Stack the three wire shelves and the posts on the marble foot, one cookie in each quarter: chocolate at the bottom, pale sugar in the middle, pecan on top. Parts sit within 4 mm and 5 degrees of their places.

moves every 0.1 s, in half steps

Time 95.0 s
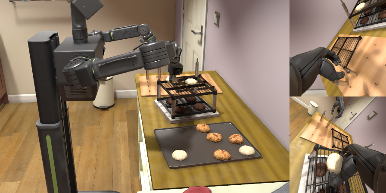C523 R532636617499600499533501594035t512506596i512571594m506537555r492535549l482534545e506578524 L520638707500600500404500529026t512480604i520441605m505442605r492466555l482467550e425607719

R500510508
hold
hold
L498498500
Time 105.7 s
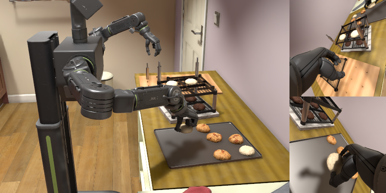C523 R539653528499600500585501553033t512508593i513570593m506537555r492534550l482534545e462595466 L508619676500600499410500544027t512481605i520442606m506441605r492466556l482467550e430603720

R540442622500488498500e598458555 L479556622502466500500e410532488
R540442622500488498500e595460562 L477558620502466500500e416510483
R540442622500488498500e591460570 L477558620502466500500e420500482
R540440622502486498500e587460577 L478556618502468500500e436502484
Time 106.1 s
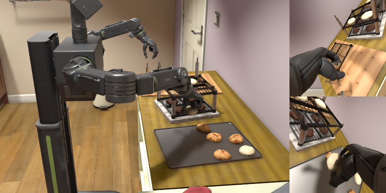C523 R546643549500600500581501559033t512508593i513570593m506537555r492534550l482534545e479588476 L505629696500600499403500526027t512481605i520442606m506441605r492467556l482467550e415607717

R540440622502486500500 L479552612502470500500e450506485
R540442622500488500500 L482546598502472500500e464508488
R540448624500488498500 L485536577502478500500
R540458626500488498500 L489526551502484500500
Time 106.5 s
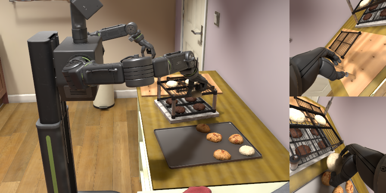C523 R553634570499600499576501565033t512508593i513570593m506537555r492534550l482534545e492582491 L503637712499600499401499511027t512481605i520442606m506441605r492467556l482467550e408609715

R541476628502486498500 L494512527
R543494627502486498500 L496504509
R542510622502486498500e554512615
R536520606500488498500
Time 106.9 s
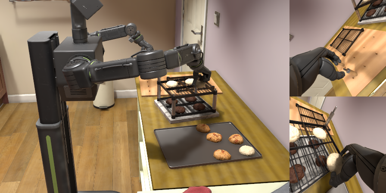C523 R561633592499600500570501571033t512508593i513570593m506537555r492534550l482534545e503582510 L502638715499600500400499509027t512481605i520442606m506441605r492467556l482467550e407609715

R526526577
R516526547
R508518520502498498500
hold
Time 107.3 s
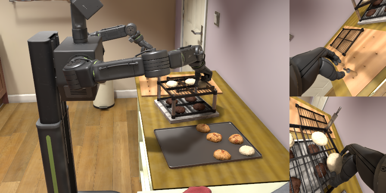C523 R564637600499600500568501573033t512508593i513570593m506537555r492534550l482534545e507585521 L502638715499600500400499509027t512481605i520442606m506441605r492467556l482467550e407609714

hold
R498500498500500498500
hold
hold
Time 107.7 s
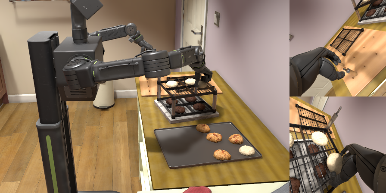C523 R564637600500600500568500573033t512508593i513570593m506537555r492534550l482534545e507585521 L502638715499600500400499509027t512481605i520442606m506441605r492467556l482467550e407609714

R497498497
hold
hold
L499496496
L499496494
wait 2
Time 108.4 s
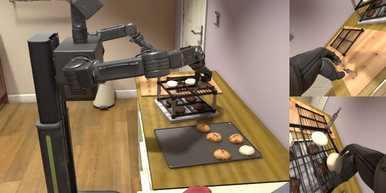C523 R564637600500600500568500573033t512508593i513570593m506537555r492534550l482534545e507585520 L502638714499600500400499509027t512481605i520442606m506441605r492467556l482467550e407609715

hold
R498512498 L497504497500496500500
R500524498 L497514497500492498500
R500532498 L497530497500488498500
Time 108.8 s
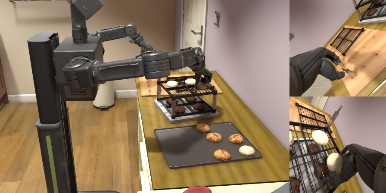C523 R564639600500600500568500573033t512508593i513570593m506537555r492534550l482534545e508586521 L502639714500600500400500506027t512481605i520442606m506441605r492467556l482467550e406609714

R498530498 L498544498500490498500
L498554498
L498556498e498508498
R498502498 L496548499e500510498
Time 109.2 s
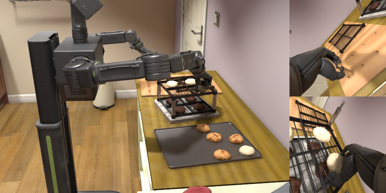C523 R564643600500600500568500573033t512508593i513570593m506537555r492534550l482534545e508588521 L502648714500600500400500502027t512481605i520442606m506441605r492467556l482467550e405609714

L496536499e496504499
L497522497
hold
hold
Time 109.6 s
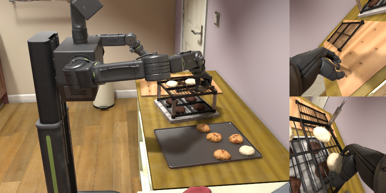C523 R564643600500600500568500573033t512508593i513570593m506537555r492534550l482534545e508588521 L502652714500600500400500502027t512481605i520442606m506441605r492467556l482467550e404609714

hold
L498498500
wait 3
R497500495
L498498498
hold
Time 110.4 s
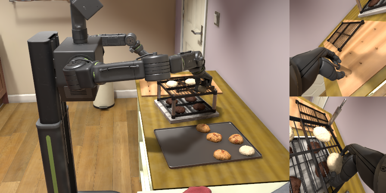C523 R564643600500600500568500573033t512508593i513570593m506537555r492534550l482534545e508588521 L502652714500600500400500502027t512481605i520442606m506441605r492467556l482467550e404609714

hold
Rt500504499i500496499r500501499l500500499 Lt500496500i500504500m500503500
R498498498t500501500i500499500r500500499l500500499 L498500498t500494500i500506500m500505500
R498496498t500499501i500500501r500499500l500500501 Li500506500m500505500
R498492498t501498502i500501502r500499501l500500501 Lt500495500i500506500m500505500
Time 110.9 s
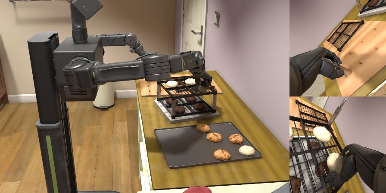C523 R564643600500600500568500573034t512507593i513571593m506537555r492534549l482534545e508588520 L502652714500600500400500502017t512476605i520447606m506445605r492467556l482467550e404609714

R498492498t500498503i500502503r500500501 Lt500495500m500505500
R498488498t500498503i500502504 Lt501495499i500503499m500502499
R498478498t499495505i500505506m500500501r500500501 L498494500t501490497i499505498m499504498r500500498l501500498
R499462496500502500500t500496504m500500504r500500502l501499502e496476501 L498488498t502485495i499507497m499506497
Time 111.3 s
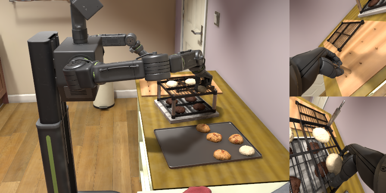C523 R564641600500600500568500573039t512504597i512575598m506537555r492534550l482534546e508588520 L502652714500600500400500502011t513473605i520450605m505448605r492467555l482467550e404609714

R504442480500508500500m500500505r500499502l501499503 L501474494t501488496i499506498m500505498r500500497
R509430459500518500500m500500505r500499502l501499503 L506460483t501492497i499505498l500500498
R519446435500530500500r500500502 L519444461500504500500r500500498
R525472415500538500500m500500502r500500502 L534434438500508500500r500500498l500500498e549492517
